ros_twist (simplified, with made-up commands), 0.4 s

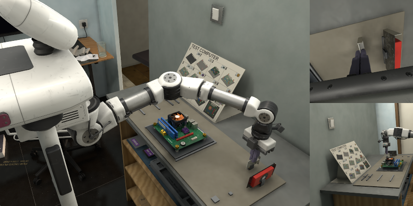R 799 -305 66, 0 1 -100, 2 -100 -1, 0. Base. Camera 84 -765 827, 42 72 -55, 86 -50 0

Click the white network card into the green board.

twist: {linear: {x: -0.030, y: 0.061, z: 0.126}, angular: {x: 0.00, y: 0.00, z: 0.00}}
gripper: {position: 0.000}
cmd_vel: {linear: {x: 0.000, y: 0.000}, angular: {z: 0.000}}
